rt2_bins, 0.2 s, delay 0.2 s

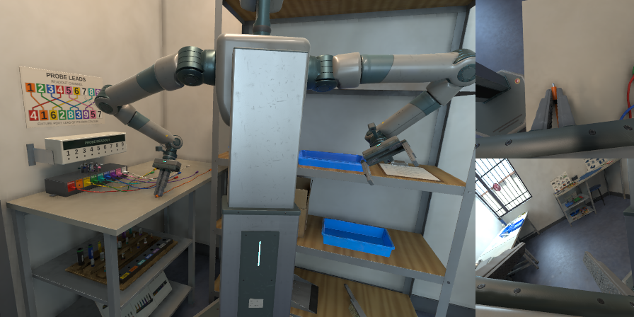R -118 -428 1047, -89 31 -33, 45 66 -60, 128. L 273 414 817, -46 20 -86, 40 92 0, 10. Base. Camera -889 128 1235, 98 -7 -20, -6 -100 4

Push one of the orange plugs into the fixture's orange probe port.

0 128 128 128 128 128 128 0 127 154 138 128 128 100 255 128 128 128
